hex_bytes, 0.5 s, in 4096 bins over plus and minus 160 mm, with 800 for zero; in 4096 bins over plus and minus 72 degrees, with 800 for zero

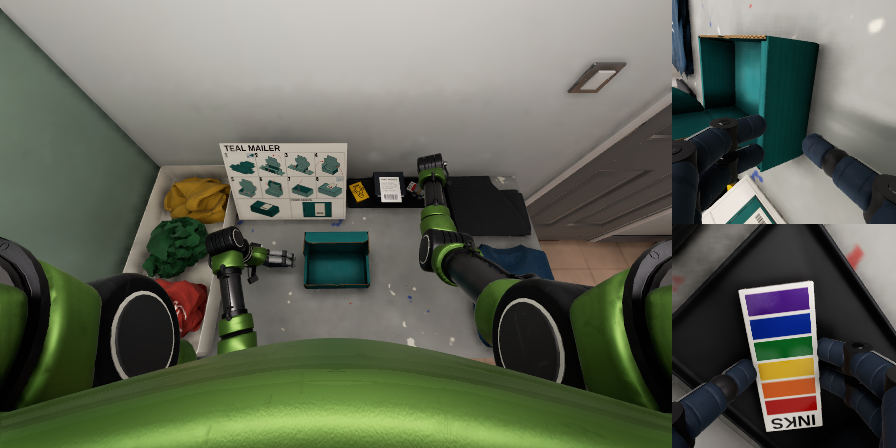R 351 883 569, 2 100 -2, -58 0 -82, 41, tips 0 -27 145, 12 30 146, -12 31 146. L -161 820 241, 79 62 1, -62 79 0, 26, tips 0 22 146, 12 -21 147, -12 -21 146. Base. Head 0 65. Camera 903, 0 91 42, 100 0 0

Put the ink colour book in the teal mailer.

8138075B2800800800CCC80080D7FC8007E47F88008008007FA801802800800800CAB800800800800800800800800800800800800800800
